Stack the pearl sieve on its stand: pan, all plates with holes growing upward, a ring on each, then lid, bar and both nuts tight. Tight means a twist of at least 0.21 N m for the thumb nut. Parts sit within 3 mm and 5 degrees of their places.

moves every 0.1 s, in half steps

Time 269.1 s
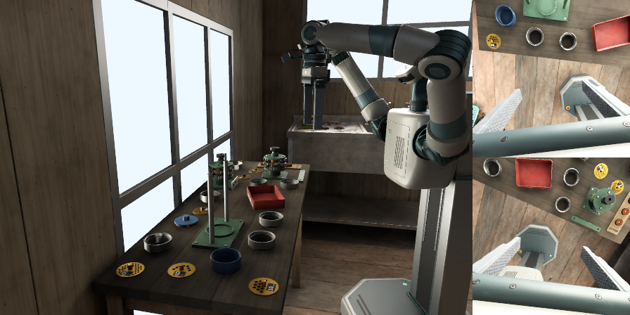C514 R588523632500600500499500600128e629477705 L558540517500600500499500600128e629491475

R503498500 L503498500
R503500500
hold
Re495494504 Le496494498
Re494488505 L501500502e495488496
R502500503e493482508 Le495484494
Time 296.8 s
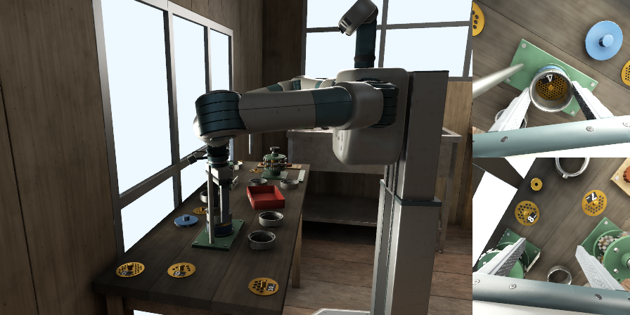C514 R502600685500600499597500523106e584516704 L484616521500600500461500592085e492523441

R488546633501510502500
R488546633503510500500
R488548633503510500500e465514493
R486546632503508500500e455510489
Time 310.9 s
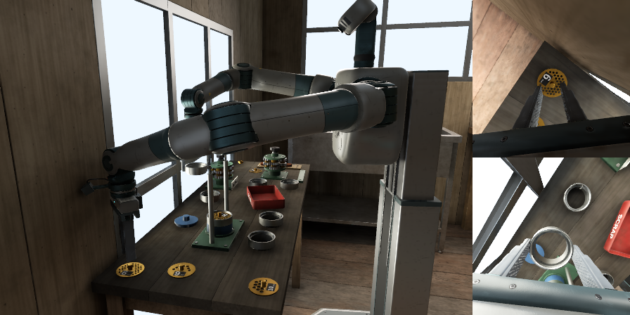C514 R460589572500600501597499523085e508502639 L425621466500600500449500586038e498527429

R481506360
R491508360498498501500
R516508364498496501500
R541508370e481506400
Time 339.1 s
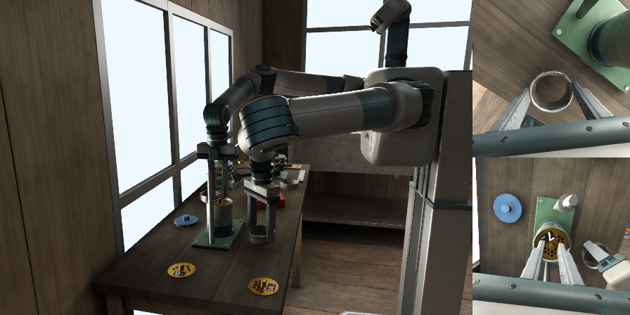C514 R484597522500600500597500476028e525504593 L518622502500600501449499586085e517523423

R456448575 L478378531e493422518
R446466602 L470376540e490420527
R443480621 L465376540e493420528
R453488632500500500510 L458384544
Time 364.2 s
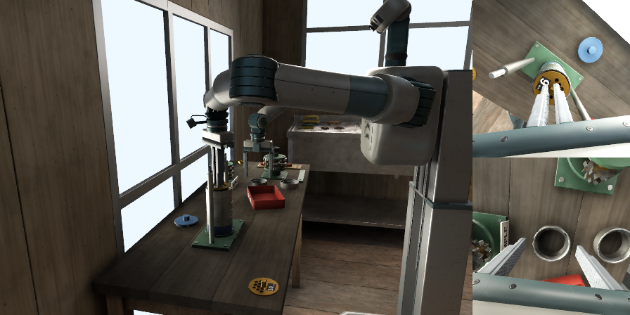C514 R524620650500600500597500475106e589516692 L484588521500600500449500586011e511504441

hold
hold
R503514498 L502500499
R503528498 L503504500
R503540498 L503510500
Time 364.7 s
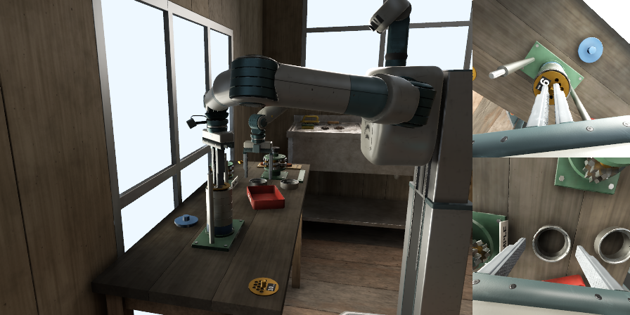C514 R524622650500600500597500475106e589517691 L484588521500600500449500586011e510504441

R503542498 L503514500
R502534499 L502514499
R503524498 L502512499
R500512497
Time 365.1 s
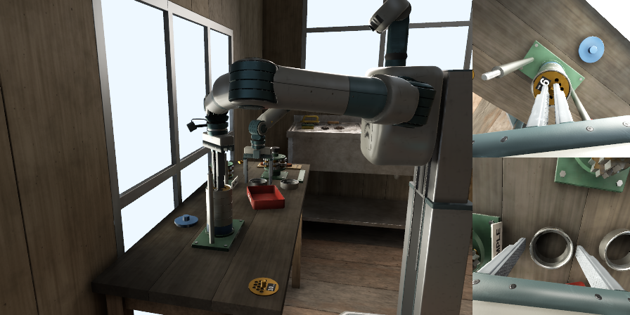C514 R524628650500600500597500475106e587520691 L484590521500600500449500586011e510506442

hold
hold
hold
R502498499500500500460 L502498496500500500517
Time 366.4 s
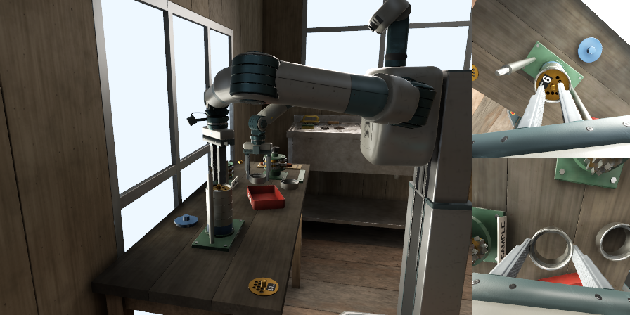C514 R523620646500600500597500475084e587517691 L485584520500600500449500586028e511502440

R489408391e441452467 L536474417
R487420378e425458456 L543500394
R486428369e416460447 L546518384500500500510
R486434366 L548538383
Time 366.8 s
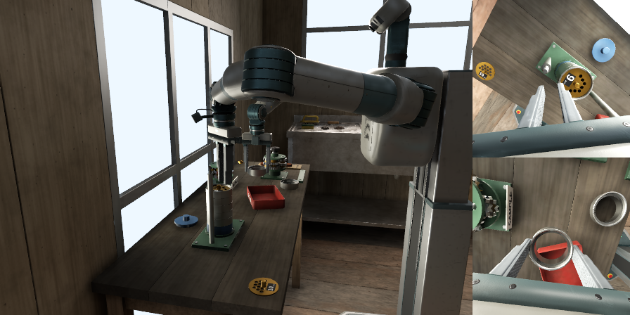C514 R521606627500600500597500475084e577509684 L491582505500600500449500586037e518501425

R488436365 L549554387
R488436365 L548564390
R486436366e412458418 L547568391
R486436366 L547570391
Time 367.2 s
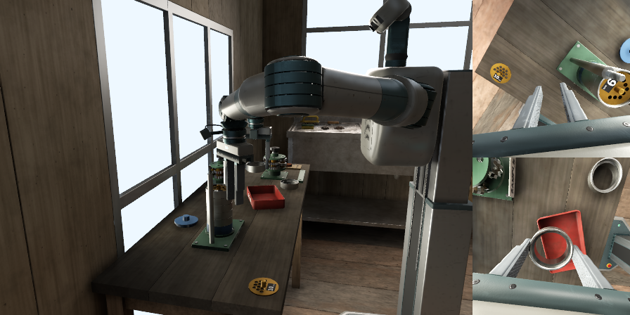C514 R519598608500600500597500475084e562503673 L498591489500600500449500586038e528508408

R486436366 L546570394e570540416
R488436365 L546570394e574538421
R486436366 L546570394e579536422
R487436368 L547570396
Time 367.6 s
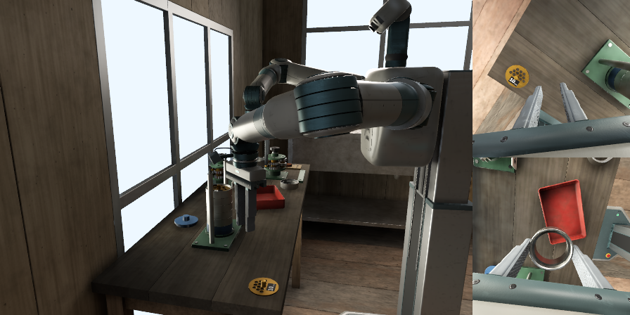C514 R516586582500600500597500475084e549495657 L506604468500600500449500586038e541515394

R487436368 L546568397
R487436368 L544566401500500500500
R487436368e451462382 L540560409
R486436369 L532548429
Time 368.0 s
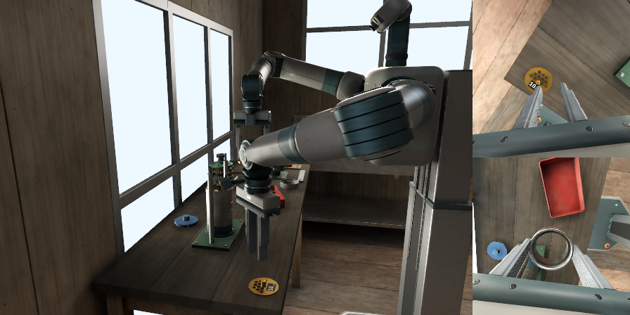C514 R514577563500600500597500475084e540489639 L512614453500600500449500586038e555520383

R484438367 L523534451
R480452368 L513518473
R471472370
R449502381
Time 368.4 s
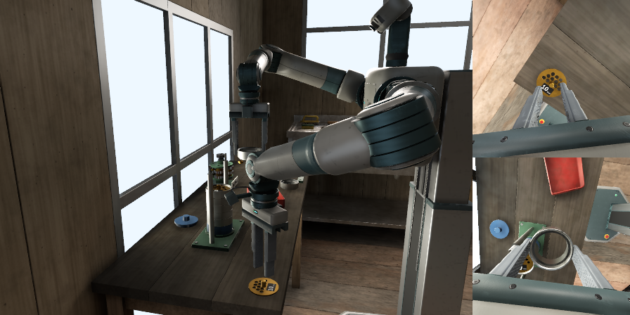C514 R510567538501600500597500475084e534485618 L515621445500600500449500586038e561522380

R427526395 L503498500
R403544422e469552394
R388552449500500503500
R397560471
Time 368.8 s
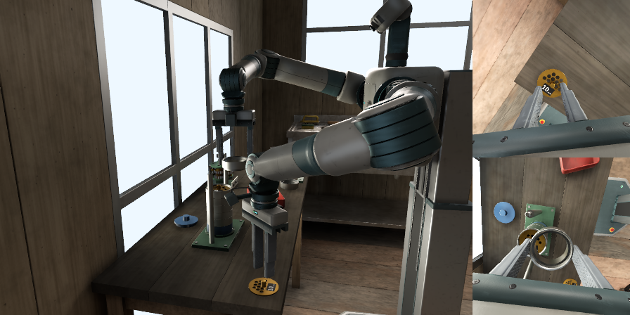C514 R496573522501600500597499475084e528492600 L515621445500600500449500586038e561522380

R417566489
R449564498
R474556502
R491536504
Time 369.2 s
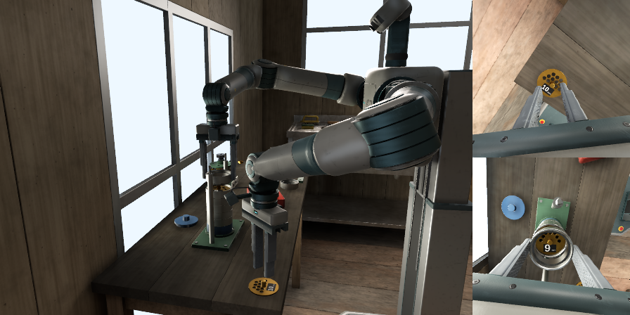C514 R484584520500600500597500475084e526501594 L515621445500600500449500586038e561522380

hold
hold
hold
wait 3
R504496505 L502498503
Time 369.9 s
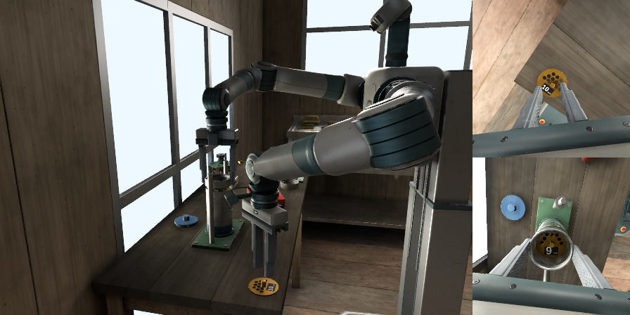C514 R484586520500600500597500475084e526502594 L515621445500600500449500586038e561522380

R505498506 L502496506
hold
hold
hold
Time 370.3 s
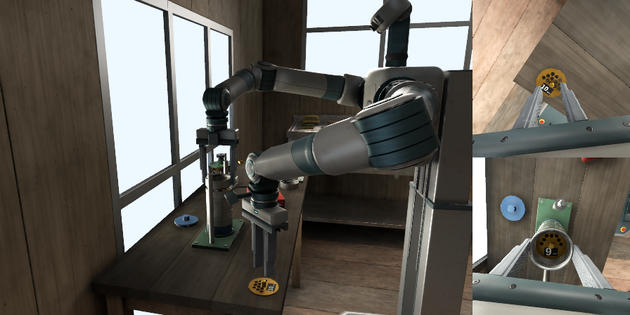C514 R484586521500600500597500475084e526502594 L515620445500600500449500586038e561522380

hold
R503496500 L503514500
L504532502
R504498499 L504544502
R503502500 L502546503
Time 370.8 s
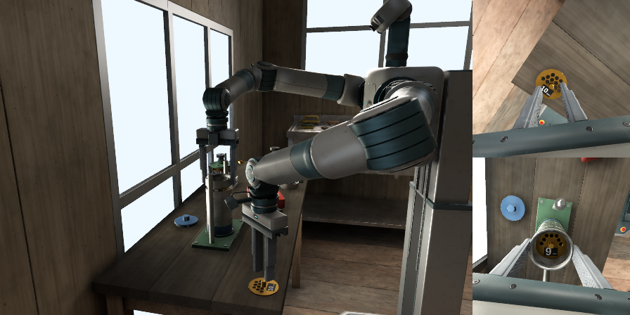C514 R484586521500600500597500475084e526502594 L516625445500600500449500586038e560524381

R503506500 L501538502
R503510500 L503528500
R503510500 Le491498504
R504508502
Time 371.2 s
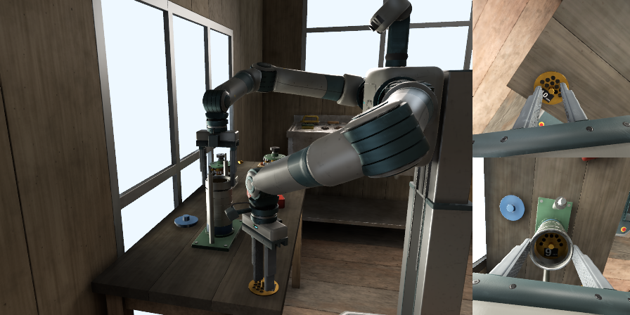C514 R484588521500600500597500475084e526503594 L515630445500600500449500586038e558525382

hold
hold
hold
L501498502
R501498502500500500516 L501498502500500500462
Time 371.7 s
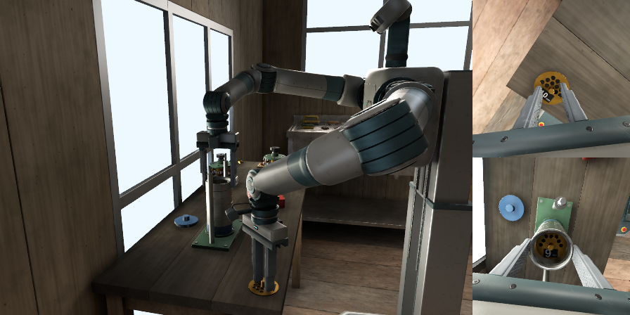C514 R484589521500600500597500475084e526504594 L516630445500600500449500586038e558524382

hold
hold
hold
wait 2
R504488502 L502490503
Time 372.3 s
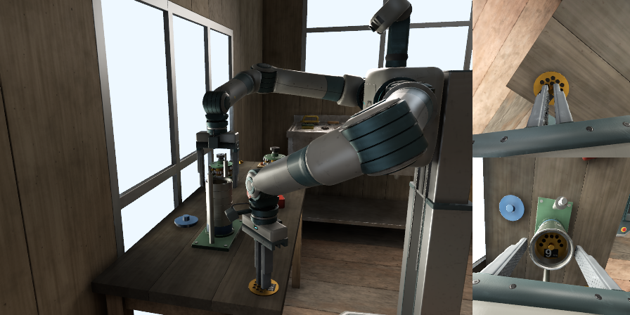C514 R484589521500600500597500475100e526504594 L515631445500600500449500586011e557525382

R504472502 L502474506
R507450500 L497452522
R514434499 L489432545
R538436494 L481418571
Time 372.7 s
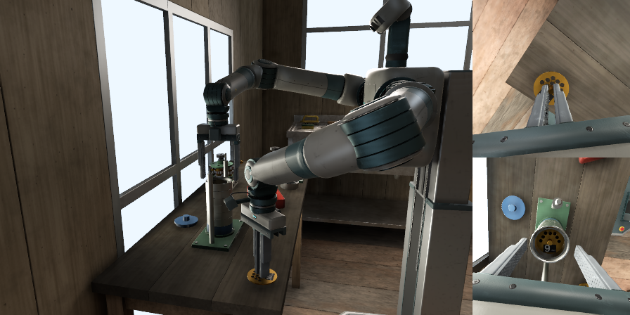C514 R485581520500600500597500475100e526500594 L514623450500600500449499586011e557523382

R570452491 L476412589
R601474495e511458522 L475412601
R622488507 L474412603
R625498535500500500506 L474412603e419456569
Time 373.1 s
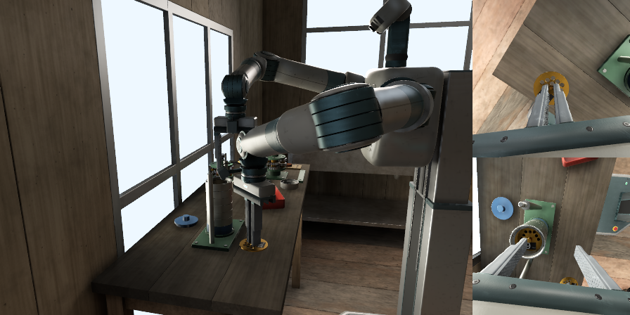C514 R501577520499600500597501475102e528493598 L509609465500600500449500586011e545518390

R614504567 L473412605e422454572
R596512596 L471414603e425452577
R577524615 L471414603e431454578
R566534623 L471414603e434450586
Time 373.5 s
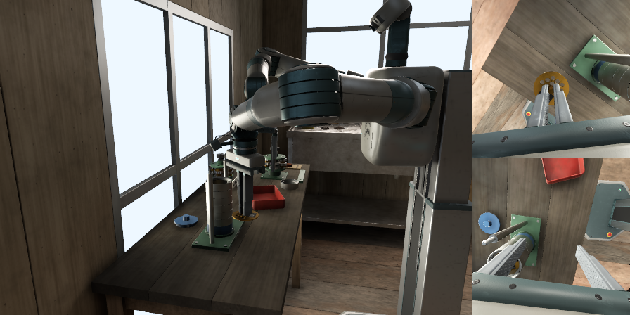C514 R516579535499600500597501475106e531488613 L504595482500600500449500586011e533510402

R558540626 L470414601
R557540625 L466416602
R555542626 L460420601
R555540626 L454434603
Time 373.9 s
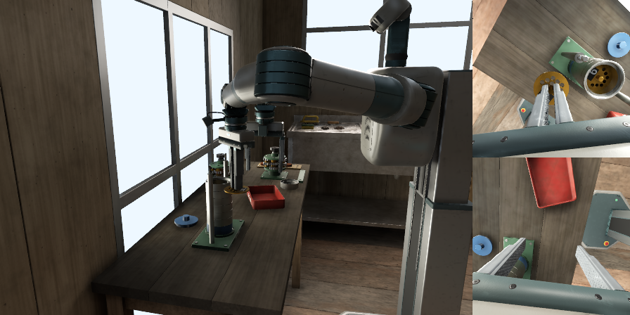C514 R525586556499600500597501475106e537491633 L498581499500600500449500586011e523502417

R554542627e551526614 L445456608
R554540627e560526615 L439478607
R554542627e566528610 L440496601
R555542626e575532611 L450510581
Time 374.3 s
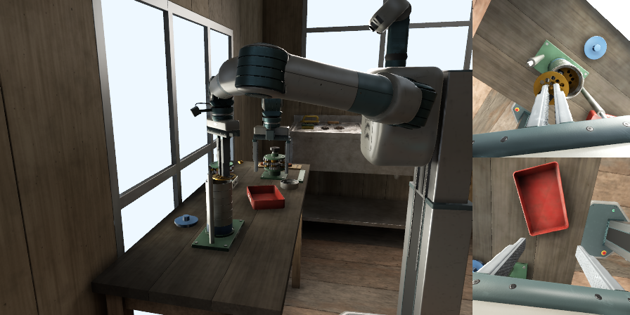C514 R533594577499600500597501475106e546495653 L488578516501600500449501586011e514499434

R554540624e582534608 L468520554
R556540623e591536607 L483522527
R554540621e599536604
R556540623e609538601
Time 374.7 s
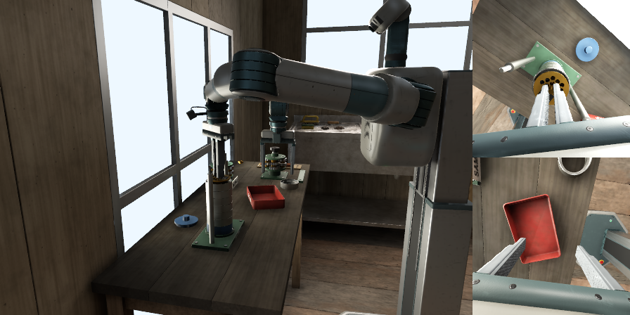C514 R542601598499600500597501475106e561501671 L484581521500600500449500586011e511501441

R554540624e618538597
R552542625e630554593
R551542624e641564587
R554542624e647560575
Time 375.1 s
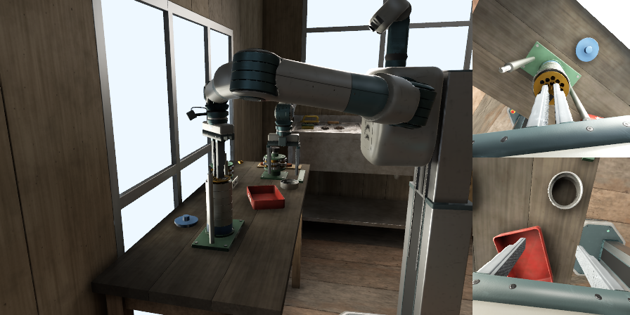C514 R550608618499600499597500476106e583509688 L484581521500600500449500586011e511501441

R553540622e652556565
R552540621e648554550
R550542615
R543542595
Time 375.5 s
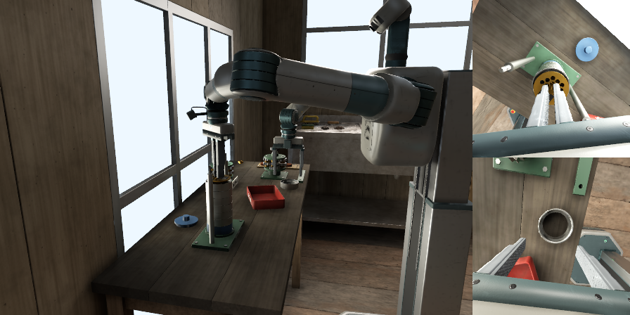C514 R558615639500600499597500475106e609518698 L485581521500600500449500586011e511501441

R530538567
R517530537
hold
hold
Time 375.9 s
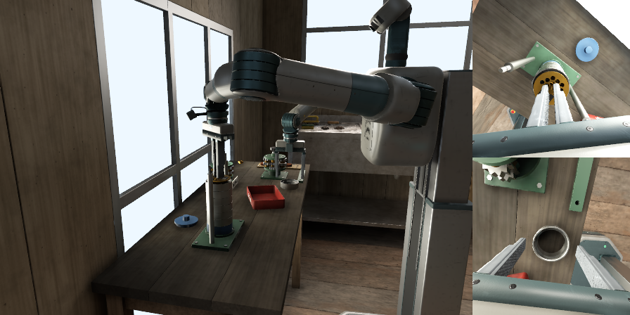C514 R561620645500600500597500475106e619521700 L484581521500600500449500586011e511501441

hold
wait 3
R502498496 L502498496
R500498493 L501498494
hold
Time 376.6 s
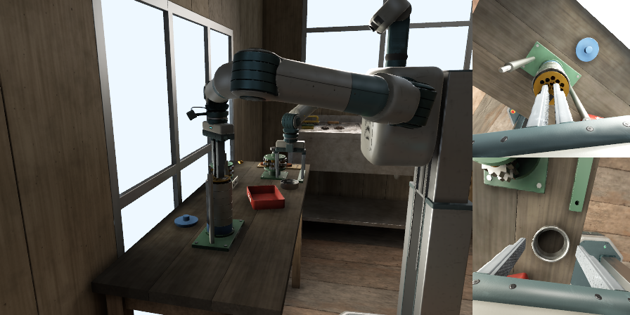C514 R561620645500600500597500475106e619521699 L484581521500600500449500586011e511501441

hold
hold
hold
R502512499 L503502498
R502526499 L503504498
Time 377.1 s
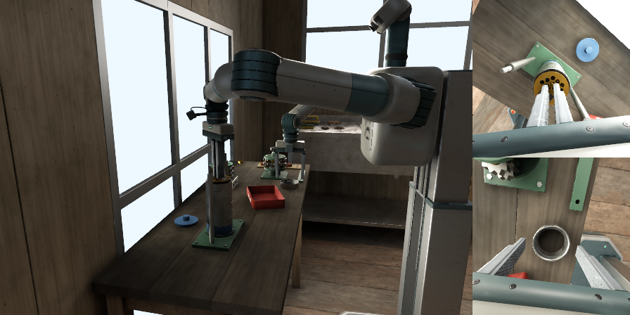C514 R561620645500600500597500475106e618521699 L484581521500600500449500586011e511501441

R502540499e485522496 L502510499
R500542497 L500514497
R502534499 L500516497e498504504
R502524499 L502514499
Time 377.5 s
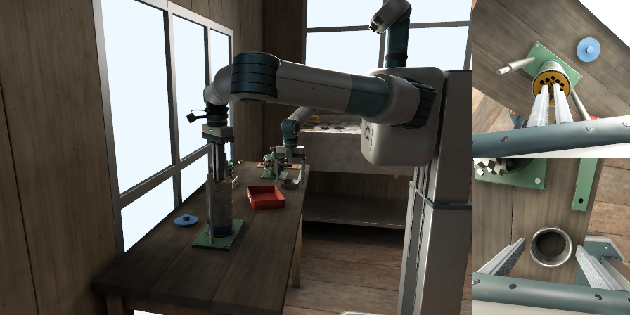C514 R560627645500600500597500475106e616524699 L484584521500600500449500586011e511502441

hold
L503502498
hold
hold
hold
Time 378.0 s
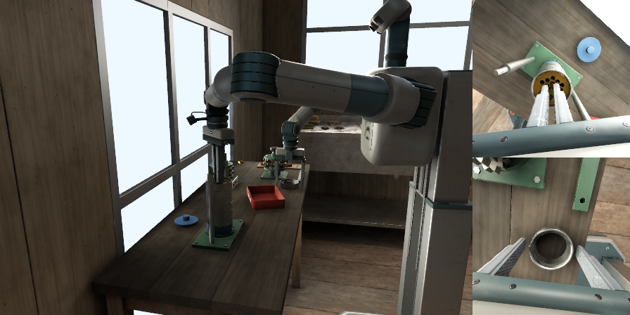C514 R561629645500600500597500475106e615525699 L484585521500600500449500586011e511502441

R502498499500500500460 L500498497500500500517
R502498499500500500460
R502498499500500500460
R500498497500500500490
R499490496500500500490 L503490498
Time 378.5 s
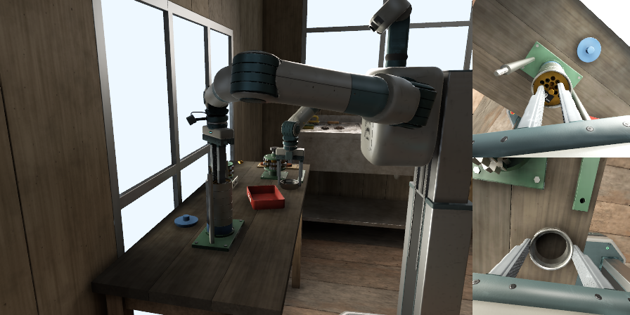C514 R561629645500600500597500475085e615525699 L484585521500600500449500586028e511502441

R498474491500500500490 L503474498
R491452474 L505456494
R478434447 L513442483
R464424420 L524446462
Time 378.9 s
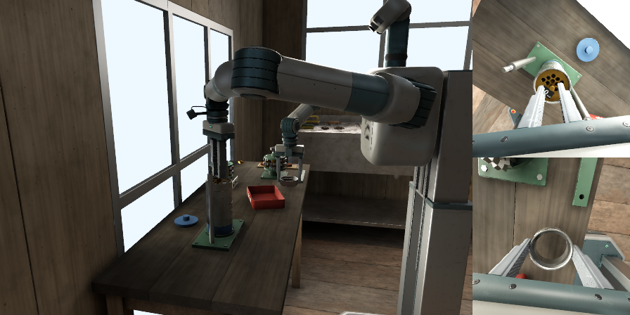C514 R559623642499600500597500475085e613523699 L485579520500600500449500586028e512499440

R455424402 L540462433
R449426391e370466462 L548484403
R449430386 L545496382
R447430385 L524502371
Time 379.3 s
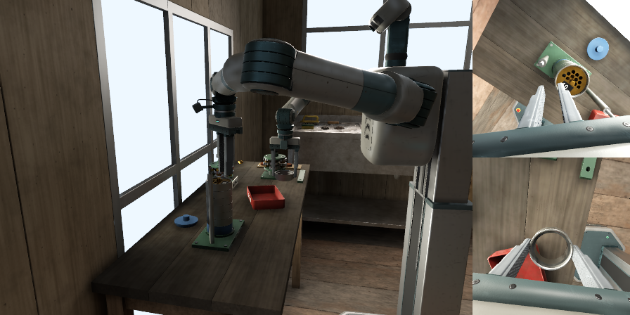C514 R552613627500600500597500475085e594519693 L490575510500600500449500586028e518497426

R449434384 L494506370
R447434385e369458427 L465508374e551518420
R447434385e376454420 L443508378
R447434385e383452412 L431508387
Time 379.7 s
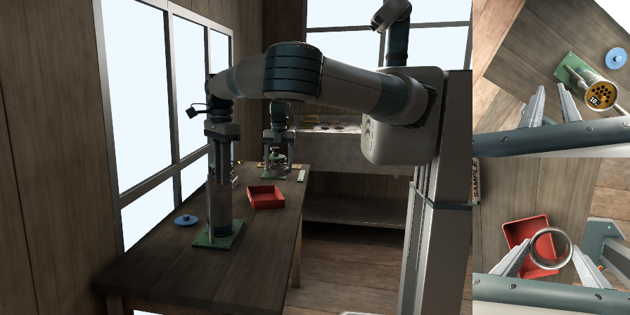C514 R542601606500600500597500475085e572512682 L488576486500600501449500586028e527501411

R447432385e392454408 L429504393
R449434386e401458406 L439504411
R449434386e408456399 L453502433
R449434386e417458400 L471500457
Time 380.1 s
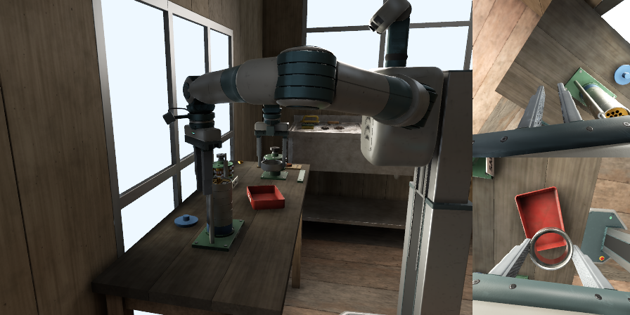C514 R533590587500600500597500475085e555504666 L477577471501600501449500586028e532503405

R449434386e424458397
R449434386e432458394
R449434386
R449434386
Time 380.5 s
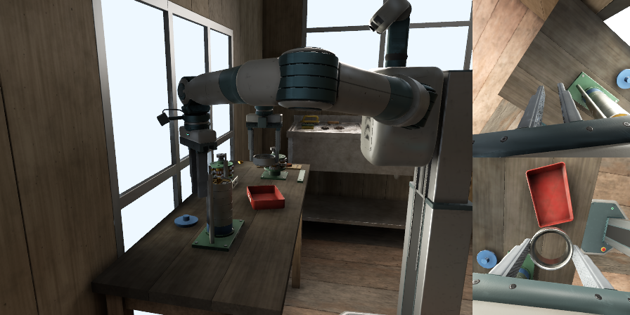C514 R524579568500600500597500475085e543497649 L475578468500600500449500586028e532503405

R449434386
R447434388
R445434389
R441436392e467470385
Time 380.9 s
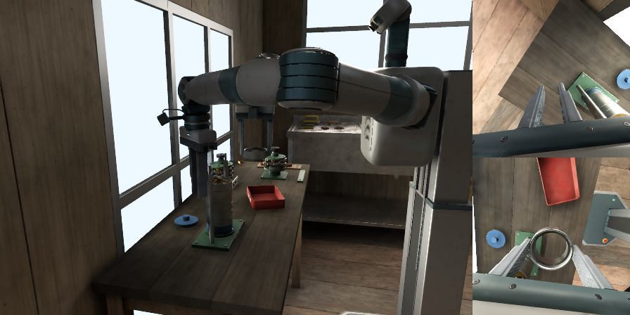C514 R516570551500600500597500475085e535491630 L475578468500600500449500586028e532503405

R433438395
R424448404
R417468414
R413500430
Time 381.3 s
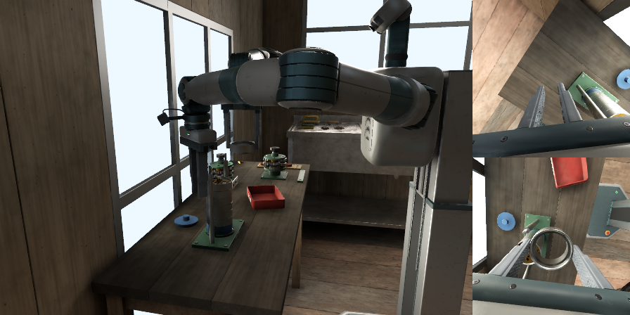C514 R502560532501600500597499475085e531488612 L475578468500600500449500586028e532503405

R413540442
R420574455
R430594465
R448592476
